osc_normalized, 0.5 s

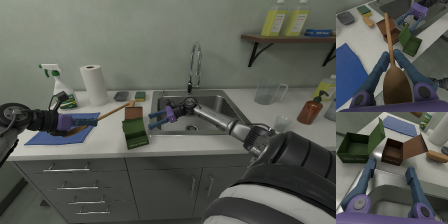R 551 -432 946, 62 69 -36, 74 -67 0, 74. L 608 -189 1044, 7 -84 -53, -95 -22 22, 9. Camera 100 -66 1370, 57 -62 -54, -73 -68 0

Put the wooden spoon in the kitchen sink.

[0.133, 0.012, 0.603, -0.301, 0.104, 0.322, -0.59, 0.101, 0.089, 0.053, -0.053, -0.313, -0.299, 1.00]
